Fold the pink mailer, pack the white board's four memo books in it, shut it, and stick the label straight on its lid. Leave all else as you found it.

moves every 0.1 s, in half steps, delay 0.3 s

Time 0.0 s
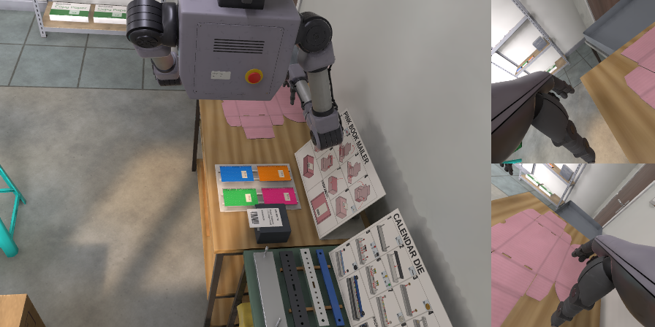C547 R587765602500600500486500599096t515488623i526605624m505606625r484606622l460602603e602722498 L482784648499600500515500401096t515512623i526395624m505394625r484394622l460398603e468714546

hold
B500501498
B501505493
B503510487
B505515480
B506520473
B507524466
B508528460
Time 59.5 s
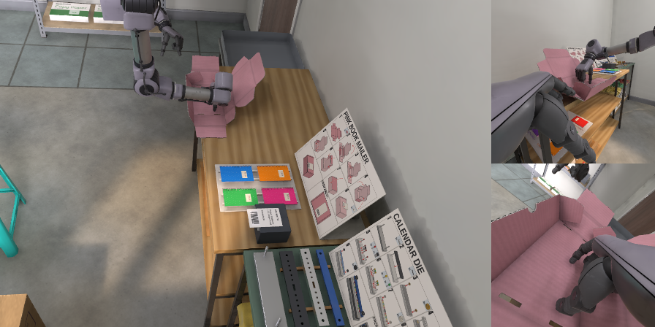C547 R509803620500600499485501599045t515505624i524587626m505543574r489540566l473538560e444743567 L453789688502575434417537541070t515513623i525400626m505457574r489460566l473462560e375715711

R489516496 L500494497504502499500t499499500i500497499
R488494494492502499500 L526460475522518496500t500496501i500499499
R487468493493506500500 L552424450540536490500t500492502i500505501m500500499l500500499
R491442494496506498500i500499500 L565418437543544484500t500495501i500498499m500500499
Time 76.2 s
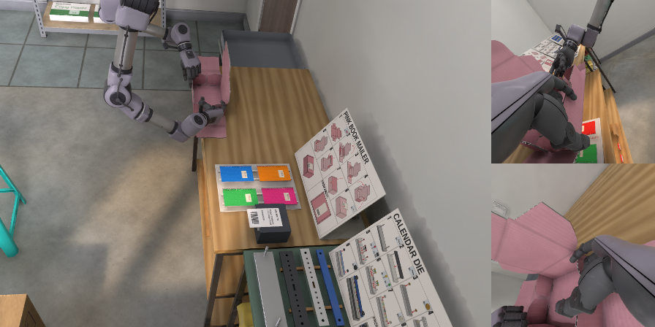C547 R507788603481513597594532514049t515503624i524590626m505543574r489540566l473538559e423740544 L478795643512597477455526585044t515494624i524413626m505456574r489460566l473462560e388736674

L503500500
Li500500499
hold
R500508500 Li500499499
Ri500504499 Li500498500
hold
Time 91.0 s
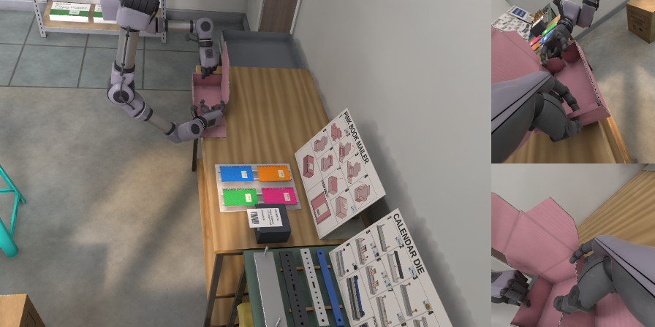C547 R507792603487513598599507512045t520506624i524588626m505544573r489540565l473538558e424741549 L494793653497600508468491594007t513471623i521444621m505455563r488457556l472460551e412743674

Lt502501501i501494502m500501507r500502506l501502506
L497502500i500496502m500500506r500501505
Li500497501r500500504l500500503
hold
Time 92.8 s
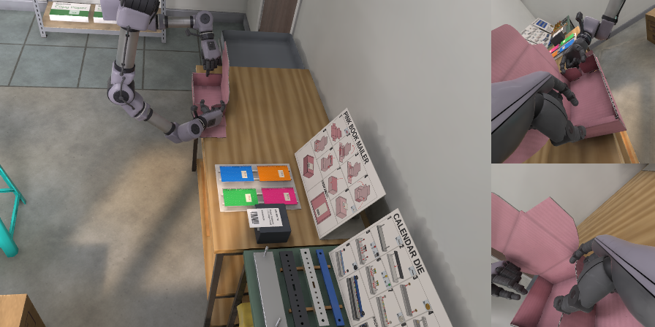C547 R507792603487513598599507512045t520506624i524588626m505544573r489540565l473538558e424741549 L498783649502600495460505592024t515480624i523427625m505457574r489460566l473462559e412743676

L498524501
L496526501
R494510499t495497500l500500501 L494518499
R491500504498498507500t495496500m500500501r500500501 L494498499t498502501
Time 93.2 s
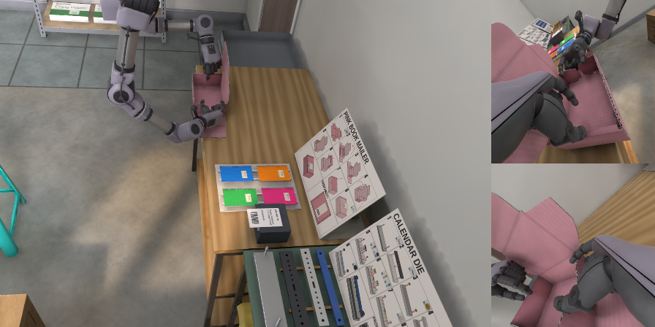C547 R507792603487513598599507512045t520506624i524588626m505544573r489540565l473538558e424741549 L498786647502600495460505592023t516480624i523427625m505457574r489460566l473462559e412743673

R487488510499498508500t495497500 L494478499t498503501i500499500
R489484506499500506500t496495500i500503500m500500501r500500501 L496476498499502498500
R494484502t499498500i500501500 L500488497500502500500t500502500i500498500
R496488495t500497500i500502500 L501498492501502502500t500502500i500497500
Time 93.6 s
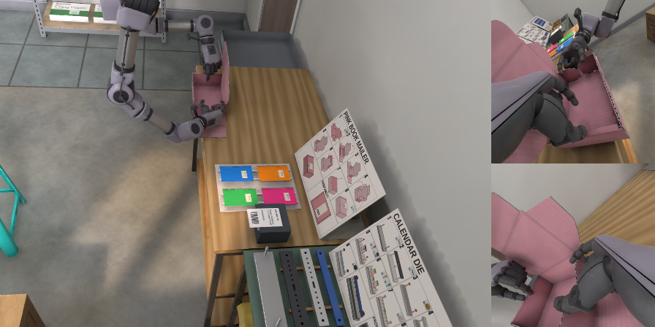C547 R507791604486514598599508513046t518506625i524589626m505544573r489540565l473538559e424741549 L498786647501600496460504592024t515480624i523427625m505457574r489460566l473462559e412743673

R495490494i500502500 L500500490504504502500i500498500
R492490493 L497500487504504502500t500504500i500496500
R494492492 L499502486504506502500t500502500i500499500
R496494491500498497500 L498502484507506502500t500504500i500496500
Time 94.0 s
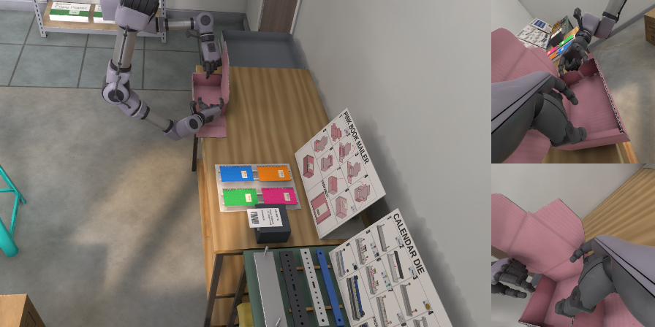C547 R505788604486514598599510512051t515501625i525591626m505544574r489540566l473538559e420740548 L498783646501600496461504592027t515483624i523424626m505457574r489460566l473462559e413743672

R496496488498498497500 L499502486507506502500t500501500i500499500
R495498484495496496500 L499502486504506502500t500504500i500496500
R494498482492494493500t500501500i500499500 L500500487504506502500t500501500i500499500
R496496478490494490500 L501500489t500504500i500496500
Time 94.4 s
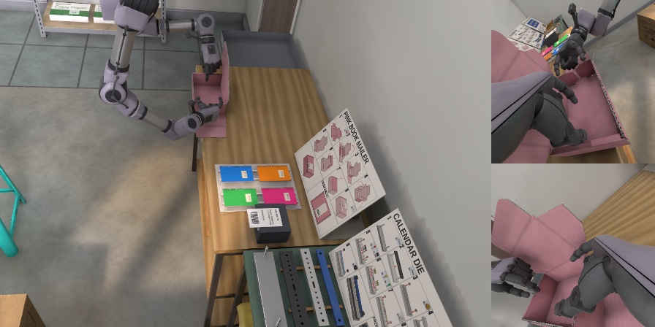C547 R503786602485515598599509513053t515500625i525593626m505544574r489540566l473538559e418739545 L497783643499600501466499594033t515487624i523421626m505457574r489460566l473462559e415743666

R498496471489492489500i500498500 L503502490503504500500t501506500i501494500
R497498457480486480500t500502500i500497500 L500512493503508500500
R496496442474482472500t500508500i499492500m500500499r500500499l500500499 L501522492500508500500
R495494434470482467500t500502500i500498500m500500501r500500501l500500501 L503536490500508500500
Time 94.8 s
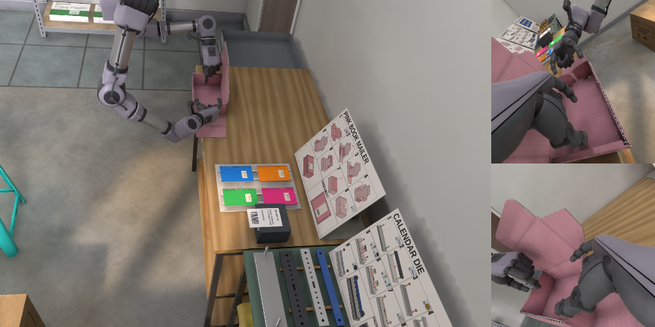C547 R502786598483522596598505517052t515501625i525592626m505544574r489540566l473538559e418738540 L497783640498600504469496595038t514490624i524417626m505457574r489460566l473462559e416743662

R493494432469482463500t500505500i500494500m500500499r500500499l500499500 L502548493500506500500
R491496436472484463500t500500499i500501500m500500501r500500501l500500501 L503550498500504500500
R489498440473488465500t500500499i500499500 L503548500500504500500
R483498445479490469500t500499500i500499500 L500546500
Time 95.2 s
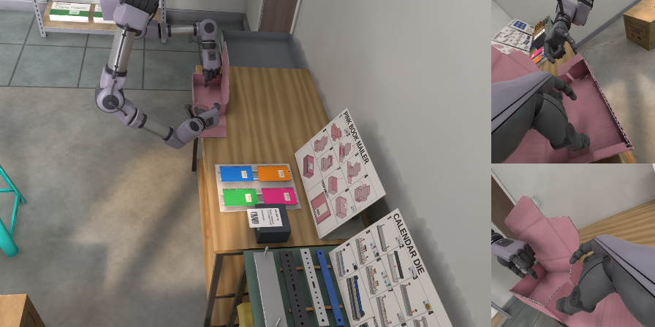C547 R501785584478545587595488530045t515506625i524587626m505544574r489540566l473538559e419734526 L498789638498600504475495597044t515494624i524413626m505457574r489460566l473462559e418743661

R475500454486494475500t500505501i499493500m500500499r500500499l500500499 L500544500
R464504470501508492500t500502501i500499500m500500499r500500499l500500499 L501542502
R457510487515524506500t500504500i500498500l500499500 L503534500
R454514500524534515500t500501500m500500501r500500501l500500501 L500522503
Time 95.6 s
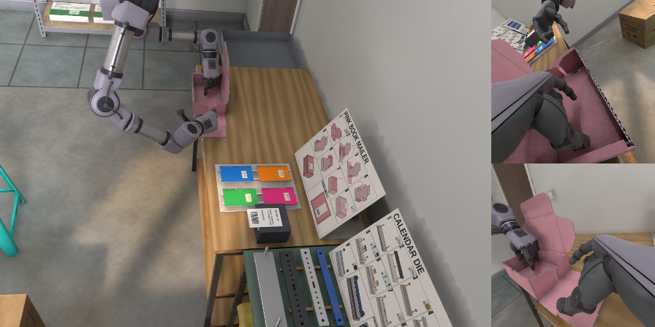C547 R499785571485565575586472542043t515506624i524584626m505544575r489540566l473538560e416727515 L498800638498600504477495597044t515494624i524413626m505457574r489460566l473462559e419743662

R458518502528540517500t500501500i500498500
R462518504531540514500t500503500 Li500498501
R464520505531540511500t500505500i500494500m500500499r500500499l500500499
R471520505527534509500t500499500i500499500m500500499r500500499
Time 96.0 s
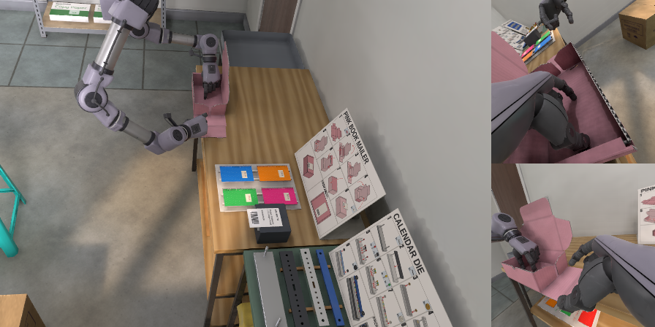C547 R490787569497555583594472522037t515510625i524581626m505544574r489540566l473537560e404724521 L499803638498600501478498597044t515494624i524414625m505457574r489460566l473462559e420743663

R472520503522526509500t500501500
R476522501516520508500 Li500498501
R474526499512518509500t500501500m500500501r500500501l500500501
R477532500510514510500
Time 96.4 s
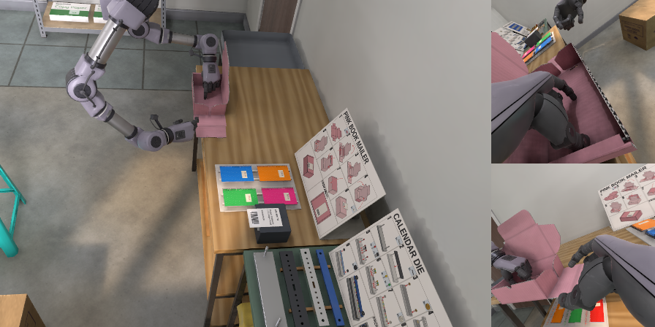C547 R484791570517537591597479490034t515512625i523578626m505544574r489540566l473538559e396725533 L499803638498600501478499598044t515494624i524413625m505457574r489460566l473462559e420744663

R479536499509510508500 Li500497501
R484540499510510510500
R490548500513508513500
R504556502515506516500
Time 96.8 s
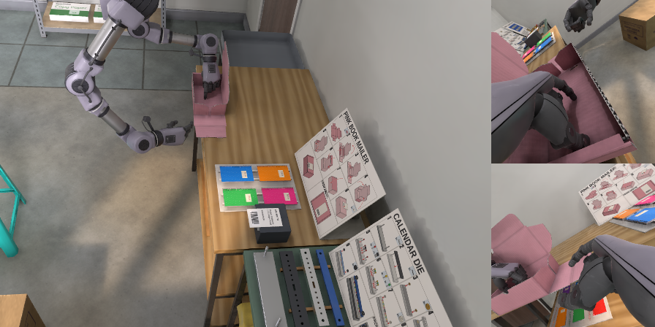C547 R479796570526530592596487477033t515513625i523579626m505544574r489540566l473537560e395726538 L499803638498600501478499598044t515494624i524414625m505457574r489460566l473462559e420744663

R514562502516506518500 Li500497501
R525544503510504513500
R532520503
R542506503 Li501496500
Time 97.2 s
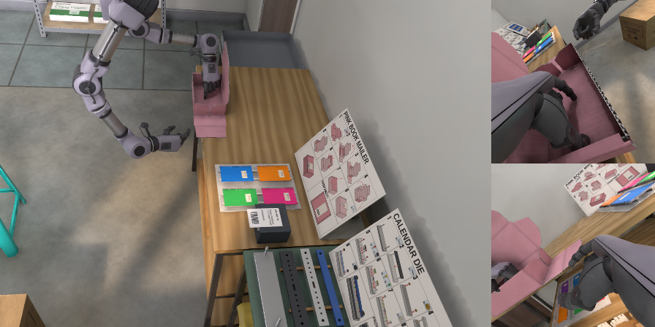C547 R478808571530522593595500469034t515513625i523579626m505544575r489540566l473538560e404733544 L499803638498600500478499598044t515494624i524414626m505457574r489460566l473462559e420744663

R547502502
R531500501500500500500
Li501496499
hold
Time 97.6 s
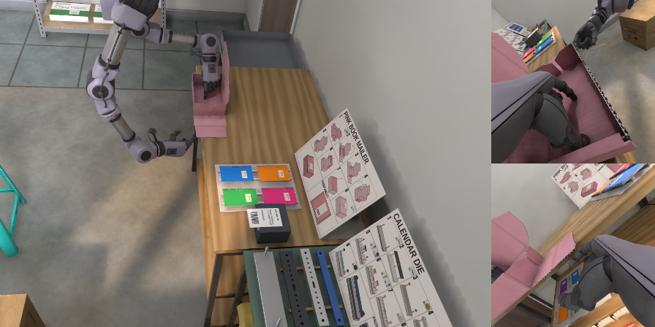C547 R486813572530521593595505468034t515513625i523579626m505544575r489540566l473538560e411736545 L499803638498600500478499598044t515494624i524414626m505457574r489460566l473462559e420744663

hold
R501488494497500500500
R502476493496498498500
R501470492495498496500 Li500496501
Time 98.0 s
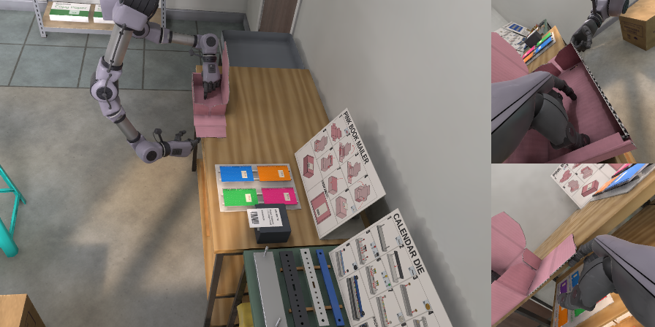C547 R488813572530520593595505468034t515513625i523579626m505544575r489540566l473538560e411737545 L499803638498600501478499598045t515494624i524413625m505457574r489460566l473462559e420744663

R505464494491498492500
R515460493481488479500
R526458491474478467500
R526462491473474465500
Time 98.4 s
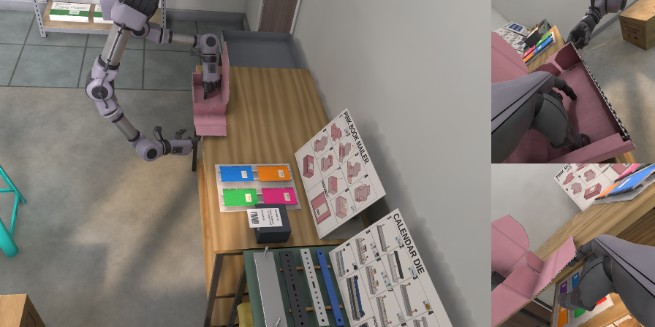C547 R488808571529523593595502469034t515513625i523579626m505544575r489540566l473538560e406734543 L499803638498600501478499598044t515494624i524413625m505457574r489460566l473462559e420744663

R518466494473472465500
R513468500474468462500
R512468503472464461500i500501500
R515470506475464464500
